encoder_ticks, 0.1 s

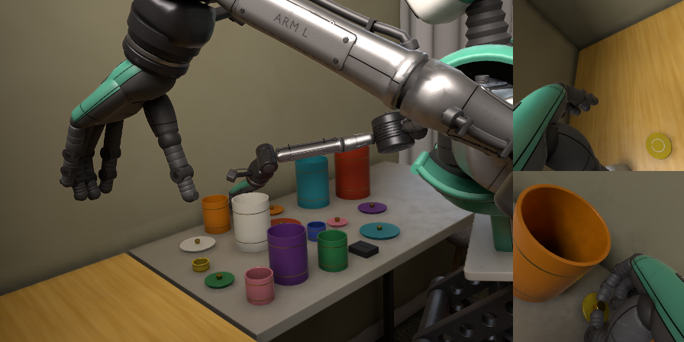R joints 68 33 -67 70 29 -65 66, 679 -232 4, 4 -1 -100, 92 -40 4, 3, tips 17 33 106, 18 57 108, 6 43 74, -10 40 66, -21 39 59. L joints 98 111 -58 112 101 -83 4, 355 496 346, -1 -1 -100, -100 -1 1, 96, tips 15 12 123, 21 -106 124, 4 -106 125, -13 -107 122, -28 -104 102. Torso joints 223. Base. Camera 24 850 477, 47 -85 -26, -88 -46 -8
2817,2420,1282,2840,2378,1304,2795,3,17,33,106,18,57,108,6,43,74,-10,40,66,-21,39,59,3168,3316,1391,3321,3196,1102,2093,96,15,12,123,21,-106,124,4,-106,125,-13,-107,122,-28,-104,102,223,0,0,2048

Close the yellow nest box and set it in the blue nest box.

2815,2420,1281,2840,2378,1304,2795,0,18,37,104,19,53,105,6,43,72,-10,40,64,-21,39,57,3167,3315,1391,3321,3195,1101,2093,96,15,12,123,21,-106,124,4,-106,125,-13,-107,122,-28,-104,102,223,0,0,2048
